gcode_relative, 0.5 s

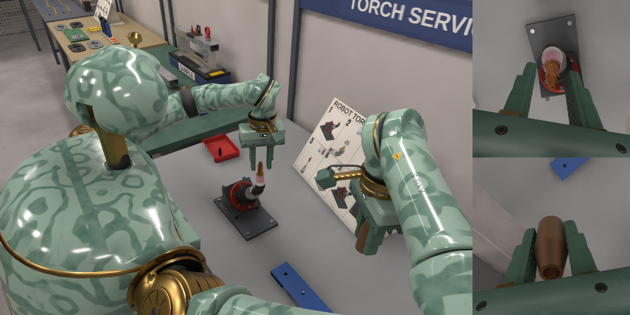R 398 -277 1159, 1 0 -100, 46 89 0, 29. L 441 93 1076, 0 0 -100, -90 43 0, 32. Base. Camera 5 -498 1626, 42 69 -58, 84 -54 -3

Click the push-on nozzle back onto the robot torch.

T1 G91 G1 X12.5 Y111.8 Z-2.1 A-0.3 B-0.1 C8.4 S18.6
T2 G91 G1 X-10.4 Y45.4 Z62.3 A0.1 B-0.1 C5.9 S101.8
